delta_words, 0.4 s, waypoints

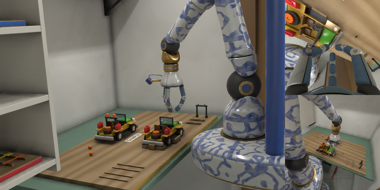R 101 343 1422, -1 100 -1, 49 2 87, 19, tips 0 -18 147, 15 9 146, -15 9 146. Base. Camera 471, -1 20 98, 100 6 0

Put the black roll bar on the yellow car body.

R right 84 down 9 away 129 ccw 1 close 1t500499500i500500500m500500500 B500500500
